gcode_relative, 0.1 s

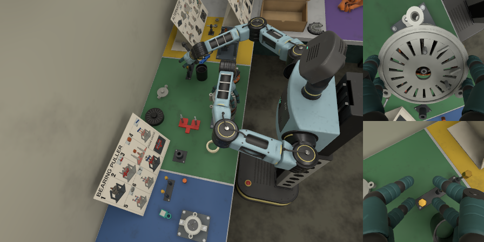R 646 -368 144, 52 -33 -79, -54 -84 0, 25, tips 19 -21 131, 19 21 131, -19 21 131, -19 -21 131. L 372 -108 195, 0 -1 -100, -83 56 0, 112, tips 19 67 129, 19 -68 130, -19 -69 129, -19 68 130. Base. Camera 333 563 1198, 21 -43 -88, -97 -22 -12

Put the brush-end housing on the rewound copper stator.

T1 G91 G1 X0.0 Y0.0 Z0.0 A0.0 B0.0 C0.0 S25.9
T2 G91 G1 X-0.4 Y0.2 Z-1.8 A0.0 B0.0 C0.0 S104.5
T2 M100 (middle) 0.0 -1.0 0.0
